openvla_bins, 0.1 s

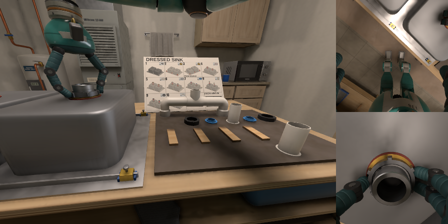R -224 -60 304, -1 94 33, -68 24 -69, 57, tips 0 -38 145, 12 36 146, -12 35 147. L -309 -180 48, 0 94 34, 70 -25 67, 126, tips 0 75 145, 12 -74 147, -12 -74 147. Base. Head -46 20. Camera 197, 0 -94 -34

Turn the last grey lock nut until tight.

128 128 128 127 154 138 115 128 125 128 128 130 128 128 130 128 128 128 128 128 128 128 255 128 128 128 128 128 128 128 128 128 128 128 128 128 128
